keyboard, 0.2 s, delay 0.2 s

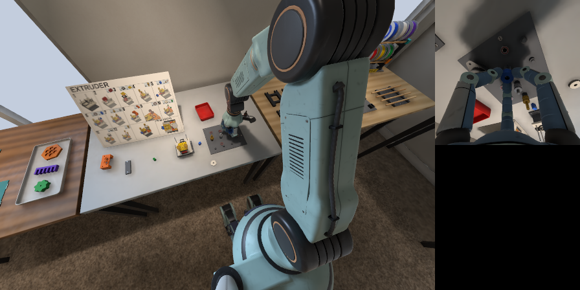R 68 622 427, -1 100 1, -68 0 -74, 18, tips 0 -18 146, 15 8 146, -14 8 146. Base. Head -17 61. Camera 1450, 0 88 48, 100 0 0

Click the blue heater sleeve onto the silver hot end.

> x15
